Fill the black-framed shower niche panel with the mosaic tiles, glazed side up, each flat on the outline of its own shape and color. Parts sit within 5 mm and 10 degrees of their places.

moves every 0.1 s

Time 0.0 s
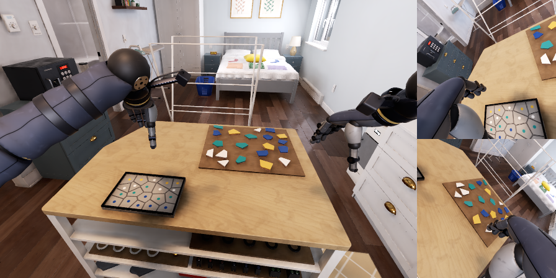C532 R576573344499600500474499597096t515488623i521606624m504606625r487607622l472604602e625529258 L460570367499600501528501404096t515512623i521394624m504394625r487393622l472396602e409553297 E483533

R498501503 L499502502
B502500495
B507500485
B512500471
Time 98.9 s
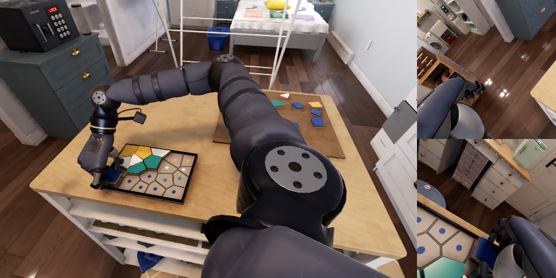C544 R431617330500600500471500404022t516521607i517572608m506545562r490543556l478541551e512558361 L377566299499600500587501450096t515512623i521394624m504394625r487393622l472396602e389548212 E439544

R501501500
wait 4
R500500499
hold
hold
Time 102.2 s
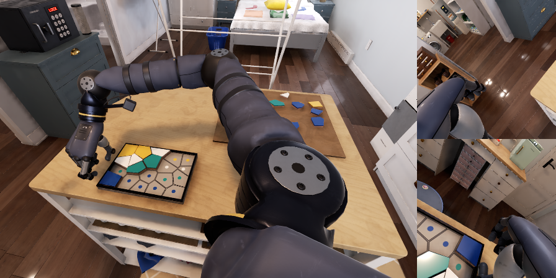C544 R426609333500600500471500404023t517520607i517574608m506543574r490540566l478539559e508554360 L377565299499600500587501450096t515512623i521394624m504394625r487393622l472396602e389547212 E439544

R509501510500507500500t500504499i500496499m500500498r500500498l501500499
R517501518500514500500t500499500i500499500m500500501r499500500l501500500
R525501527500521500500t500501500i500497500m500500499r500500499
R533500536500528500500t500501501i500499501m500500501r500500501l500500501
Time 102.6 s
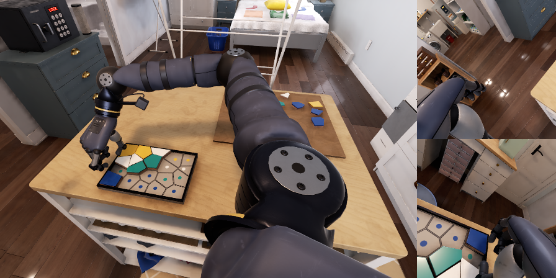C544 R433609340500600500452500412020t516522606i517571607m506543574r490540566l479539559e520555361 L377566299499600500587501450096t515512623i521394624m504394625r487393622l472396602e389548212 E439544

R539500542500532500500t500502500i500498500e563495496
R542500545500535500500i500501500m500500501
R542500545500535500500i500501500
R541501545500535500500
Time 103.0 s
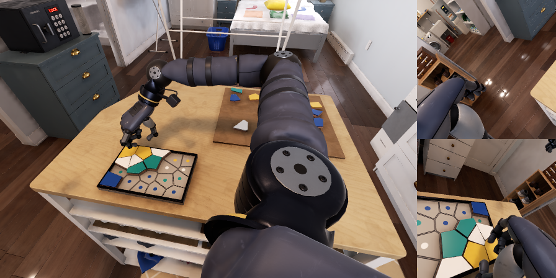C544 R451610359500600500415500447018t516524606i517570607m506543574r490540566l479539560e546555358 L377566299499600500587501450096t515512623i521394624m504394625r487393622l472396602e389548212 E439544

R541501545500535499500
R541501545500535499500
R541500545501535500500
R541500545501536500500
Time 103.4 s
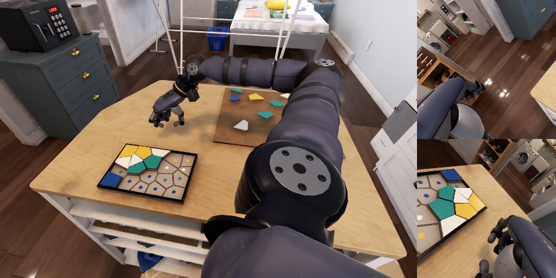C544 R469609378500600500400500497018t516524606i517570608m506543574r490540566l479539560e565556349 L377566299499600500587501450096t515512623i521394624m504394625r487393622l472396602e389548212 E439544

R541501545500536499500
R541501545500535499500e521503484
R541501545501535500500e517504486
R541501545501536500500e513503489
